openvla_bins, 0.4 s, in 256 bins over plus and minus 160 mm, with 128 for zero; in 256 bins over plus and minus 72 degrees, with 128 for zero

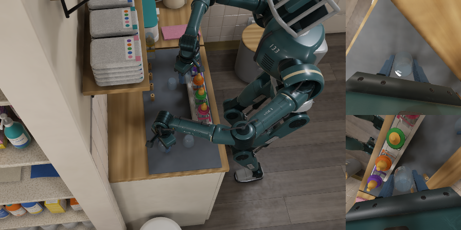R 56 -166 1548, -2 53 85, -63 66 -42, 48. L -40 130 1541, -2 52 85, -59 -69 41, 47. Base. Camera 2290, 1 -52 -85

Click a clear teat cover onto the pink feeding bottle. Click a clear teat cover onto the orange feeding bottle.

168 104 117 128 128 128 87 128 128 128 128 128 128 88 128 128 128
